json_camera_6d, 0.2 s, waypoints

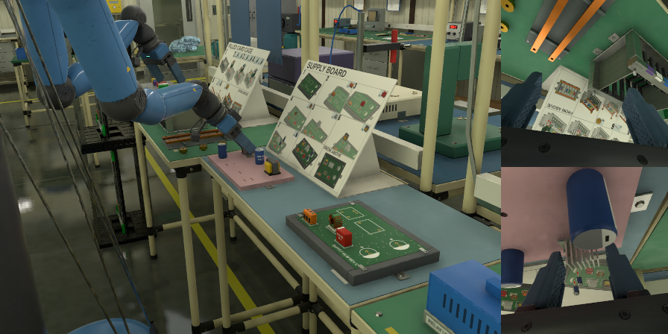R -11 -63 1414, 63 61 48, -38 -30 88, 48. L -259 -285 1548, 37 67 65, -76 -19 62, 94. Camera 468, -4 -94 -34
{"right": {"position": [-0.011, -0.063, 1.414], "rotation": [-0.682, 0.730, -0.042, -0.377, -0.302, 0.876], "gripper": 0.048}, "left": {"position": [-0.259, -0.285, 1.548], "rotation": [-0.534, 0.723, -0.437, -0.760, -0.185, 0.623], "gripper": 0.094}}

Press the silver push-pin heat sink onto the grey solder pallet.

{"right": {"position": [-0.011, -0.062, 1.413], "rotation": [-0.686, 0.726, -0.037, -0.366, -0.301, 0.881], "gripper": 0.048}, "left": {"position": [-0.259, -0.285, 1.548], "rotation": [-0.534, 0.724, -0.437, -0.760, -0.185, 0.623], "gripper": 0.094}}
